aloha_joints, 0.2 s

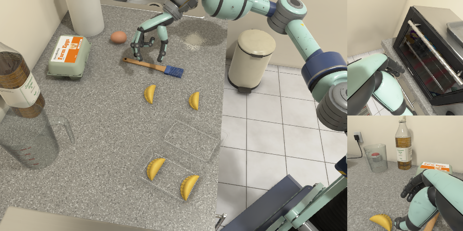R joints 85 119 -74 86 127 -57 4, 322 -696 1000, 39 47 -79, 84 -53 11, 42, tips 15 18 124, 24 75 125, 6 75 125, -10 40 66. L joints 84 37 -42 99 -100 90 -81, 568 96 1123, 0 -82 -58, -88 -27 39, 96, tips 15 12 123, 21 -106 124, 4 -106 125, -13 -107 122. Torso joints 261. Camera 672 -156 1613, -37 -44 -82, -80 59 5
[1.460, 0.654, -0.725, 1.734, -1.754, 1.566, -1.406, 1.00, 0.015, 0.012, 0.123, 0.021, -0.106, 0.124, 0.004, -0.106, 0.125, -0.013, -0.107, 0.122, 1.476, 2.076, -1.286, 1.504, 2.217, -0.998, 0.064, 0.44, 0.015, 0.018, 0.124, 0.024, 0.075, 0.125, 0.006, 0.075, 0.125, -0.010, 0.040, 0.066, 0.261]

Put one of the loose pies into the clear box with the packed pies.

[1.460, 0.655, -0.724, 1.735, -1.753, 1.566, -1.406, 1.00, 0.015, 0.012, 0.123, 0.021, -0.106, 0.124, 0.004, -0.106, 0.125, -0.013, -0.107, 0.122, 1.474, 2.070, -1.310, 1.518, 2.215, -0.987, 0.053, 0.44, 0.015, 0.018, 0.124, 0.024, 0.075, 0.125, 0.006, 0.075, 0.125, -0.010, 0.040, 0.066, 0.261]
